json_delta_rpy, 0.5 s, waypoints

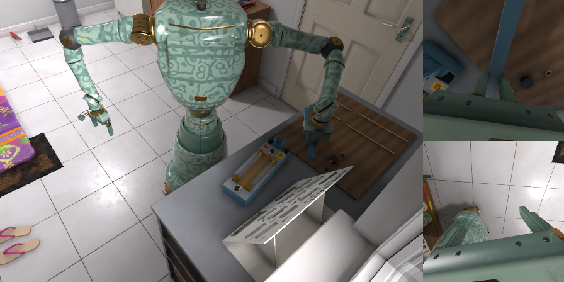R 103 -523 682, 0 0 -100, -56 -83 0, 110. L 362 486 879, 0 1 -100, 14 99 1, 24. Base. Camera 1208 17 1798, -68 3 -73, 1 100 3

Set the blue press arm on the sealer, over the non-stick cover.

{"right": {"position": {"x": -0.1, "y": 0.1, "z": 0.1}}, "left": {"position": {"x": -0.4, "y": -0.1, "z": 0.0}, "rotation": {"roll": -0.5, "pitch": 0.2, "yaw": -0.5}, "grip": 0.00}, "base": {"forward": 61.5, "left": -40.3, "turn_left": 7.9}}
